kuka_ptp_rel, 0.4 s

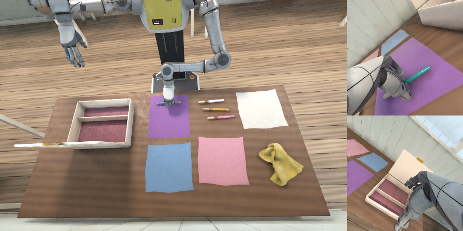R joints 44 92 -6 111 -91 90 -147, 497 -383 415, 0 0 -100, 100 0 0, 104, tips 9 -10 133, 25 112 135, 7 113 135, -11 113 131. L joints 48 26 -74 112 15 -93 89, 560 -9 9, 0 0 -100, -100 0 0, 0, tips 18 -39 122, 19 -64 123, 7 -48 70, -11 -46 62. Torso joints 711. Base. Camera 1143 103 999, -44 -7 -89, 1 100 -9

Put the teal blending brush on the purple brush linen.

L: PTP_REL {A1 -0.08, A2 -0.02, A3 -0.04, A4 -0.20, A5 -0.09, A6 0.20, A7 -0.03}
L: GRIP(2.1)
L: SET_thumb({thumb_x 1.0, thumb_y 6.1, thumb_z 1.8})
L: SET_index({index_x -0.9, index_y -5.8, index_z 2.0})
